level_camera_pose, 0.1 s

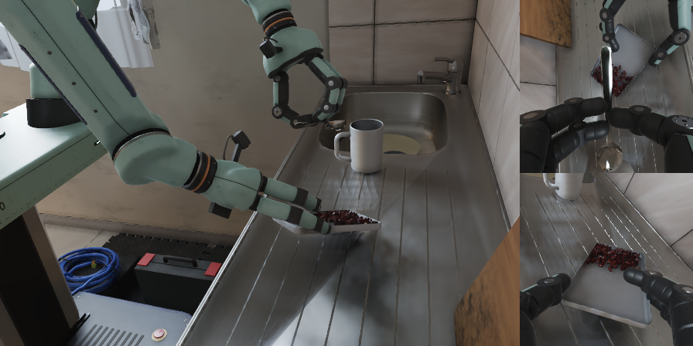R 19 399 600, 73 63 26, 55 -33 -77, 86, tips 0 -59 176, 15 31 176, -15 67 177. L 76 289 721, 28 83 -48, -83 47 31, 0, tips 0 13 159, 15 -8 160, -15 -8 160. Camera 469, -5 47 88, 99 11 0
R505600400573563526555467423086t500500500i500500500m500500500 L519572430528583452417547531000t500500500i500500500m500500500

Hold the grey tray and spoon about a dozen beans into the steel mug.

R505600400574563526555467423071t500522498m500460497 Lt500498499i500501500m500503498
